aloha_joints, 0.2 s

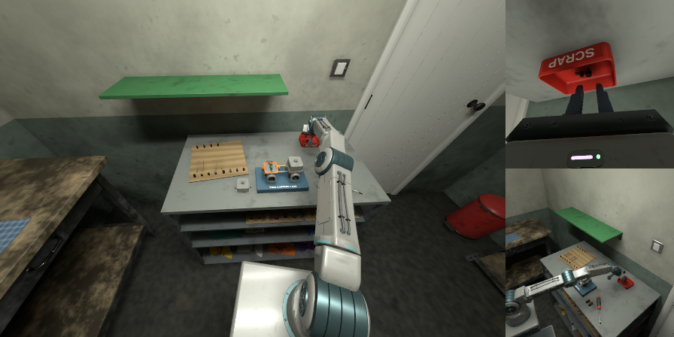R joints 10 75 22 30 -28 39 10, 919 -70 57, 61 -6 -79, 9 100 0, 22. Torso joints 509. Camera 4 161 672, 69 9 -72, 13 -99 0
[0.173, 1.301, 0.380, 0.531, -0.483, 0.687, 0.173, 0.20, 0.509]

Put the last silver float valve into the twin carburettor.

[0.173, 1.275, 0.382, 0.533, -0.477, 0.713, 0.170, 0.20, 0.509]
